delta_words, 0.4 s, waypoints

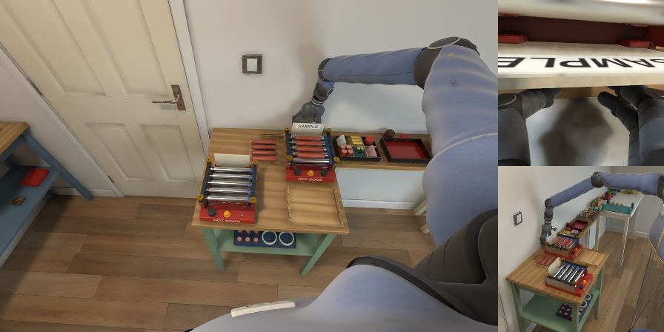R 285 819 910, -17 98 6, -98 -17 6, 50, tips 0 -37 177, 15 35 178, -15 36 178. Base. Head -19 51. Camera 867, 0 78 63, 100 0 0

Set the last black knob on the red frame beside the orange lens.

R down 5 near 1 tipaway 0 open 1t500500500i500500500m500500500 B500500500
